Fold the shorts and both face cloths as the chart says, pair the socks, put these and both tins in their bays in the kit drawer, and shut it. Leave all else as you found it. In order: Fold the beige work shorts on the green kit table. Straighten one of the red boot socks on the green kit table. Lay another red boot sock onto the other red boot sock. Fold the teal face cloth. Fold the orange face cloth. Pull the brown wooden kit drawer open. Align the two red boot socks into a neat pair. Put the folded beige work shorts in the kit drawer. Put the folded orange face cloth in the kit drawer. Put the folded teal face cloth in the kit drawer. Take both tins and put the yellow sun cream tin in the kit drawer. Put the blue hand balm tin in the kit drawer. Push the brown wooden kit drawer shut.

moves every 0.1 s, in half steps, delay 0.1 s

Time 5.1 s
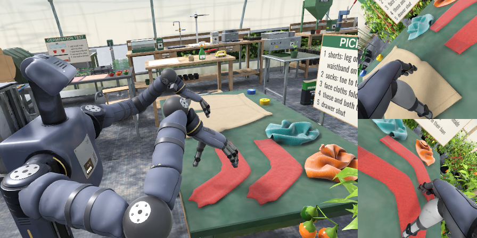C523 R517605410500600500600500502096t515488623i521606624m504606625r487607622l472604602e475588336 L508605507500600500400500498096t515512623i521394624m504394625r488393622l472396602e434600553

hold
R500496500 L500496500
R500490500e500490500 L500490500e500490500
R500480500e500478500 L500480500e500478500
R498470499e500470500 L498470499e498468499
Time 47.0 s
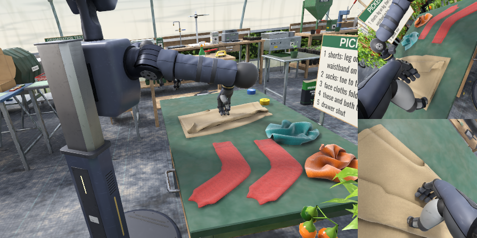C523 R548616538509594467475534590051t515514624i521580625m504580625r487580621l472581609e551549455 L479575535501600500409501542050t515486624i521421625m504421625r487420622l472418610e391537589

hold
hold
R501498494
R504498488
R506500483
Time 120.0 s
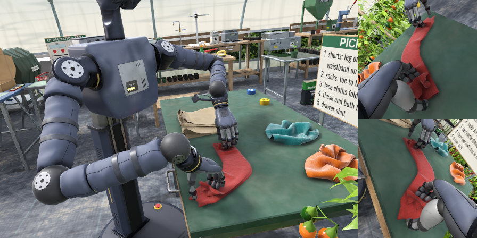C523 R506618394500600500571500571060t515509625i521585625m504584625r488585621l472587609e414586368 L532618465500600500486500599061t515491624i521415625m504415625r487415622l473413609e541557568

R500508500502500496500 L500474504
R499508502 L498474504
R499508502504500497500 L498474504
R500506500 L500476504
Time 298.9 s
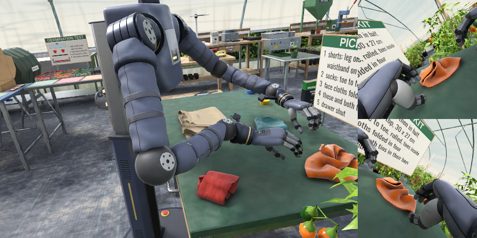C523 R579608417562578493573439470033t515523624i521571625m504571625r487572622l472574609e478576366 L612607456515582444460557572034t515478624i521429625m504428626r487429621l473426609e544562557

R501500503500502500500
R500500500 L500500500498500499500
hold
hold
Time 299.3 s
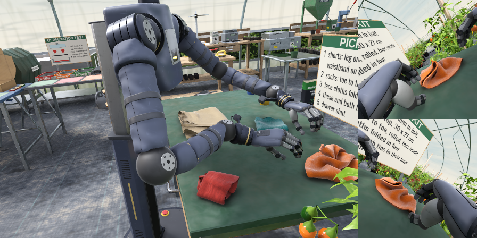C523 R579608418563578492572438469033t515523624i521571625m504571625r487572622l472574609e478577368 L612608455516581444459558571034t515478624i521429625m504428626r487429621l473426609e544564556

R509500496500498504500
R521500495502498510500
R533500492504498515500
R540502491505498521500e542486492
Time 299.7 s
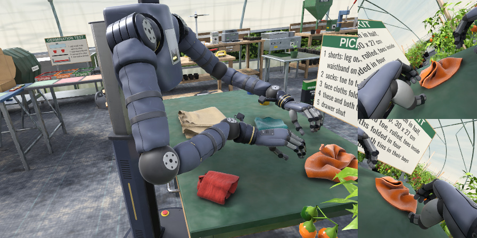C523 R582608417559581493576442469033t515523624i521571625m504571625r487572622l472574609e480576367 L612608455516581444459558571034t515478624i521429625m504428626r487429621l473426609e544564555

R543502490506498523500
R542504492505496525500
R538508492505496525500
R530510493505496525500
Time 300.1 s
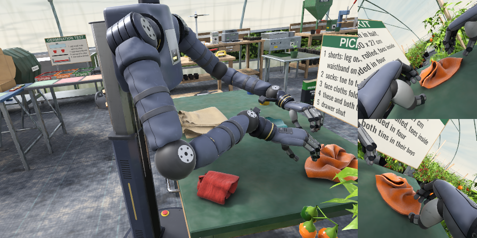C523 R591610415543590498585458469033t515523624i521571625m504571625r487572622l472574609e489573366 L612608455516581444459558571034t515478624i521429625m504428626r487429621l473426609e544564556

R522512496505496525500
R518516496505496525500
R513528497505498521500
R507538499505498516500
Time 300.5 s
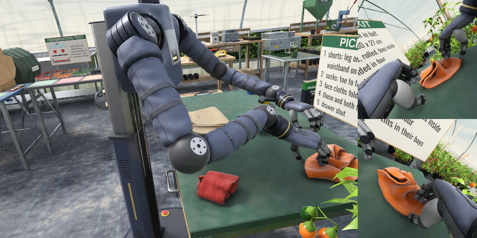C523 R595613414526597503592476470033t515523624i521571625m504571625r487572622l472574609e497570366 L612608455516581444459558571034t515478624i521429625m504428626r487429621l473426609e544564556

R504536500504498511500e512496504
R503528499501498507500
R500516500
R498504499502500501500
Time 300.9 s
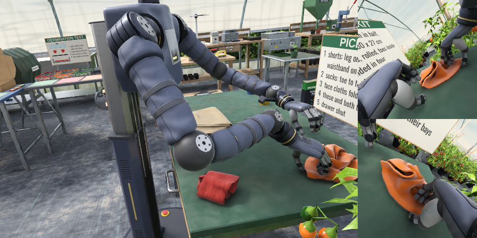C523 R596620414518598505594484471033t515523624i521571625m504571625r487572622l472574609e500569368 L612608455516581444459558571034t515478624i521429625m504428626r487429621l473426609e544564556

Rt500499501
hold
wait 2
R503504499499500497500t500503500i500497500m500496500r500496500l500496500
R505504498497500496500t500504500i500496500m500495500r500495500l500495500
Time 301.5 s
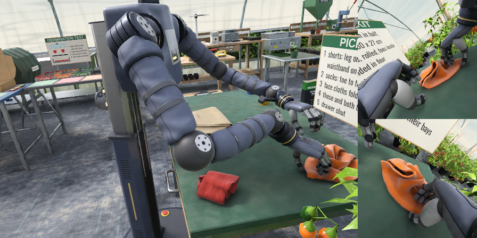C523 R595620414518598506594485471032t515524624i521571625m504571625r487572622l472574609e500569368 L612608455516581444459558571034t515478624i521429625m504428626r487429621l473426609e544564556

R504504497497500496500t500505500m500495500r500495500l500495500
R505504498498500495500t500505500i500496500m500495500r500495500l500495500 L502500501
R505504498498500495500t500504500i500496500m500495500r500495500l500495500
R505504498498500495500t500504500i500496500m500495500r500495500l500495500
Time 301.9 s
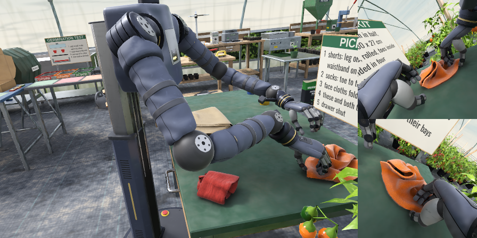C523 R597620414521598505594482472023t515528624i521567625m504565625r487566622l472568609e500570368 L612608455516581444459558571034t515478624i521429625m504428626r487429621l473426609e544564556

R503504499498500495500t500504500i500496500m500495500r500495500l500495500
R503504499498500495500t500504500i500496500m500495500r500495500l500495500
R505502498498500495500t499504500i500496500m500495500r500495500l500495500
R505502498t499504500i500496500m500495500r500495500l500495500
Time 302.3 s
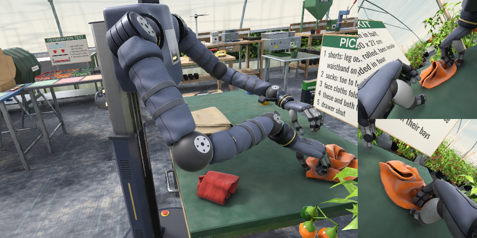C523 R598620414524597504593478472012t516533624i521562625m504559625r487560622l472561609e499570368 L612608456516581444459558571034t515478624i521429625m504428626r487429621l473426609e544564556

R503502499499502497500t499504500i500496500m500495500r500495500l500495500
R500502500t500505500i500496500m500495500r500494500l501495500
Rt500505500i500495500m500494500r500494500l501495500
Rt500506500i500495500m500493499r500494500l500495500
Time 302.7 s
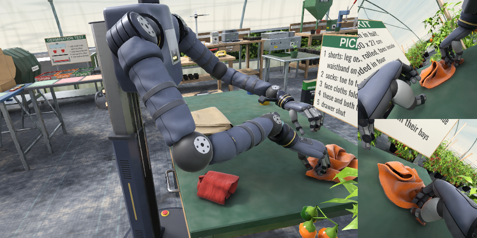C523 R598620413526596503593476471004t515536625i521557625m504554626r487554622l472555609e499571369 L612608456516581444459558571034t515478624i521429625m504428626r487429621l473426609e544564556

Rt500503499i500494499m500497498r500495499l500496500
Ri500493499m500498498l500497500
Ri500493498
Ri499493498
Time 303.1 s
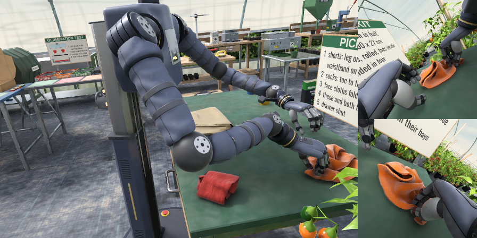C523 R599620413526596503593475471003t515536626i522554626m504553626r487548622l472550609e499571369 L612608456516581444459558571034t515478624i521429625m504428626r487429621l473426609e544564556

Rt501509498i499496499m501497499
Rt501515496i499493498m501495498
R498502499t502522493i499490496m501493497
R496494498502498501500t502523491i499489495
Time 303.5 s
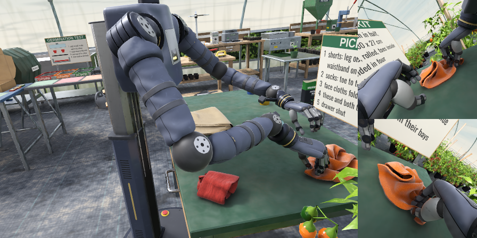C523 R598620413526596503593476471002t515536626i521553626m504553626r487548621l472549609e499571369 L612608456516581444459558571034t515478624i521429625m504428626r487429621l473426609e544564556

R494482499i499489495m500492496
R492466498503496499500t502522492
R489452499504496497500m500492496
R486446497503496499500
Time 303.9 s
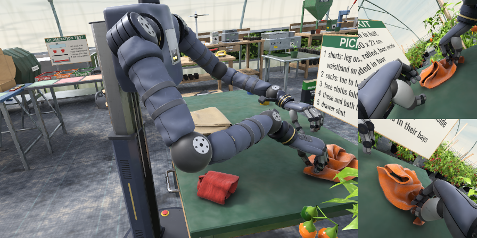C523 R597616413526596505593476473001t515537625i522553626m504553626r487548621l472549609e498569367 L612608455516581444459558571034t515478624i521429625m504428626r487429621l473426609e544564556

R485444499503494499500e497476470
R483442498505492498500
R479444496505492498500
R477444497504490500500
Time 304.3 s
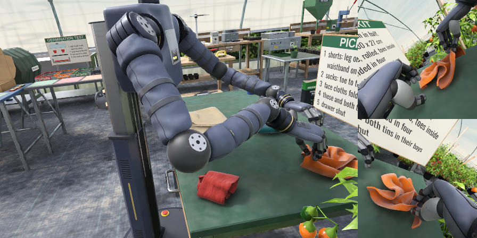C523 R594604413527596508594475476001t515537625i522553626m503553626r487547621l472549609e497565360 L612608456516581443459558571034t515478624i521429625m504428626r487429621l473426609e544564556

R476446499506490501500
R476448499505492498500
R477454497505492498500
R481466497504492500500
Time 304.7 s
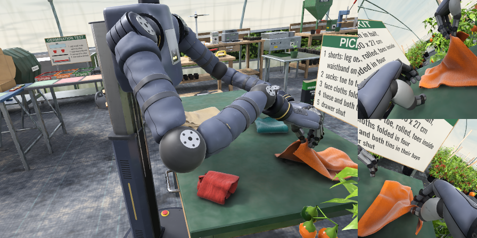C523 R589592413527595514595475482001t515537625i522553626m503553626r487547621l472549609e494560354 L612608455516581444459558571034t515478624i521429625m504428626r487429621l473426609e544564556

R487476498
R493488501
hold
hold
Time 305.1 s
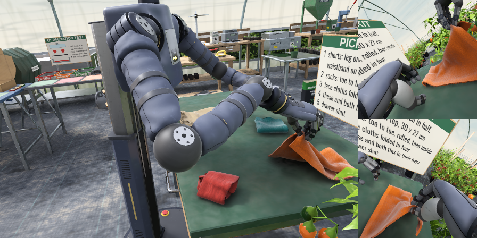C523 R586587412527595517596476484001t515537625i522553626m503553626r487547621l472549609e492557351 L612608455516581444459558571034t515478624i521429625m504428626r487429621l473426609e544564556

R500500500
hold
hold
hold
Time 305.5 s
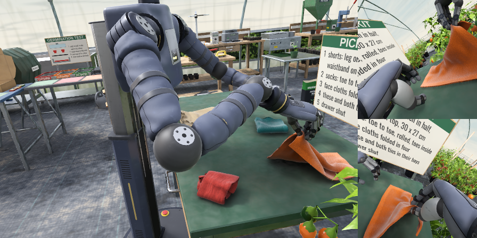C523 R586587412527595517596476484001t515537625i522553626m503553626r487547621l472549609e492557351 L612608455516581444459558571034t515478624i521429625m504428626r487429621l473426609e544564556

hold
L499498502505502503500
L499496506511504505500
R499500497 L499492511517504506500
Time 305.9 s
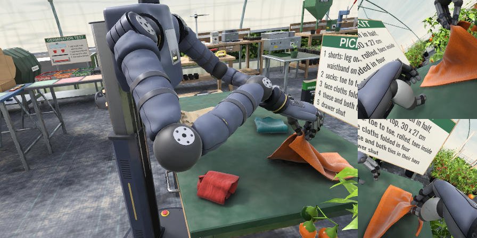C523 R586587413527595517596476484001t515537625i522553626m503553626r487547621l472549609e492557351 L612608456515582445459556572034t515478624i521429625m504428626r487429621l473426609e545562556

R497500496e497492492 L497492514521506508500
R493500496 L496492516524508510500e551420510
R493500496 L495494515528508512500
R492502494 L495494515529508510500
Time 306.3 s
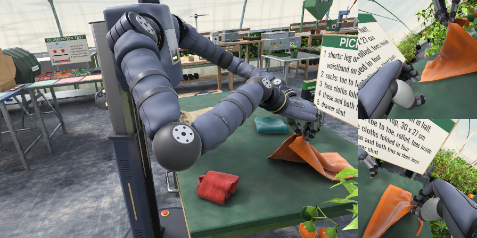C523 R585587412527595517596476484001t515537625i522553626m503553626r487547621l472549609e492556350 L611607459508590457460542581034t515478624i521429625m504428626r487429621l473426609e554549559

R490502493 L491496513528508512500
R489502495 L487496512525502513500
R489502495 L486498511523494512500
R486502493 L479502512519486512500
